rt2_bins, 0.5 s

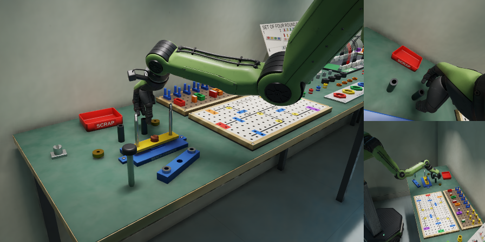R 557 -411 822, 0 0 -100, 72 -70 0, 48, tips 15 15 124, 24 79 125, 6 78 125, -10 42 61. Base. Camera 208 303 1174, 28 -86 -42, -95 -32 2

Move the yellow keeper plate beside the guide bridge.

0 94 162 144 128 127 137 120 128 128 128 128 128 128 129 128 128 128 128 130 128 128 128
